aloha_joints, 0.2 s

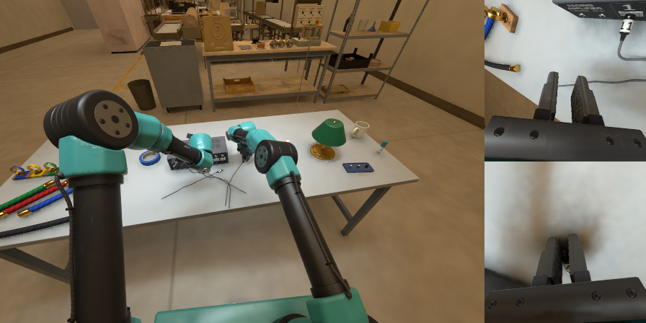R joints -11 76 46 -21 64 57, 829 -98 794, -1 1 -100, -57 -82 0, 12. L joints -12 45 111 -82 63 74, 670 227 924, 25 64 -73, 7 -76 -64, 20. Camera 52 -7 1506, 72 -6 -69, -9 -100 0
[-0.204, 0.779, 1.930, -1.426, 1.100, 1.294, 0.22, -0.196, 1.319, 0.810, -0.374, 1.117, 0.991, 0.13]

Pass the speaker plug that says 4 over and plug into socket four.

[-0.217, 0.773, 1.975, -1.474, 1.109, 1.331, 0.32, -0.203, 1.297, 0.820, -0.371, 1.129, 0.992, 0.00]
